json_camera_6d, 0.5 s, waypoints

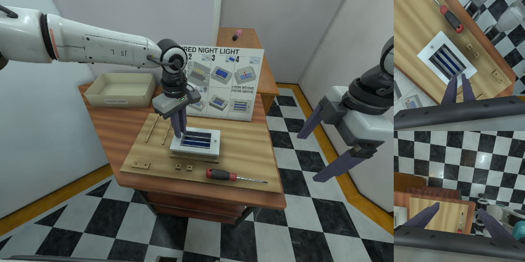R 303 61 401, 0 67 74, -15 74 -66, 123. L -58 3 537, 0 67 74, -67 55 -50, 14. Base. Head 4 48. Camera 1299, 0 -67 -74
{"right": {"position": [0.303, 0.061, 0.401], "rotation": [0.989, 0.111, -0.098, -0.148, 0.736, -0.661], "gripper": 0.123}, "left": {"position": [-0.058, 0.003, 0.537], "rotation": [0.743, 0.495, -0.451, -0.669, 0.553, -0.495], "gripper": 0.014}, "base": [0.000, 0.000, 0.000], "head": [0.064, 0.839]}

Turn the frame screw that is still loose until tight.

{"right": {"position": [0.303, 0.061, 0.401], "rotation": [0.989, 0.110, -0.098, -0.148, 0.736, -0.660], "gripper": 0.123}, "left": {"position": [-0.072, 0.002, 0.539], "rotation": [0.986, -0.124, 0.112, 0.167, 0.733, -0.660], "gripper": 0.014}, "base": [0.000, 0.000, 0.000], "head": [0.063, 0.839]}
